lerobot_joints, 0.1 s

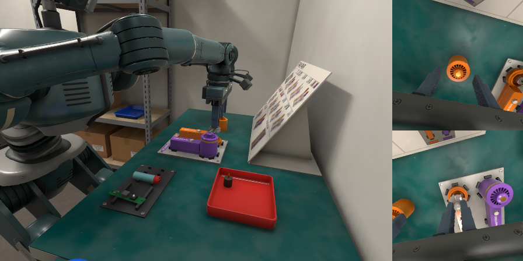R joints 105 -18 -100 59 -70 86 -104, 423 169 879, 0 -1 -100, -1 -100 1, 13. L joints 113 67 -109 110 99 -89 41, 420 325 872, 0 0 -100, -1 -100 0, 62. Torso joints 255. Base. Camera 529 -477 1114, -23 90 -37, 96 27 4
{"right_j1.pos": 105.5, "right_j2.pos": -18.0, "right_j3.pos": -99.6, "right_j4.pos": 59.5, "right_j5.pos": -70.0, "right_j6.pos": 85.8, "right_j7.pos": -104.3, "right_grip.pos": 12, "left_j1.pos": 113.2, "left_j2.pos": 67.1, "left_j3.pos": -108.9, "left_j4.pos": 109.5, "left_j5.pos": 99.2, "left_j6.pos": -89.4, "left_j7.pos": 40.5, "left_grip.pos": 56, "t1.pos": 255.4, "forward.pos": 0.0, "left.pos": 0.0, "turn_left.pos": 0.0}

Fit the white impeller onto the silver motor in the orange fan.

{"right_j1.pos": 105.4, "right_j2.pos": -17.8, "right_j3.pos": -99.7, "right_j4.pos": 59.9, "right_j5.pos": -70.1, "right_j6.pos": 85.6, "right_j7.pos": -104.1, "right_grip.pos": 10, "left_j1.pos": 112.6, "left_j2.pos": 67.0, "left_j3.pos": -109.0, "left_j4.pos": 109.6, "left_j5.pos": 98.8, "left_j6.pos": -88.8, "left_j7.pos": 40.7, "left_grip.pos": 56, "t1.pos": 255.3, "forward.pos": -0.1, "left.pos": 0.1, "turn_left.pos": 0.0}
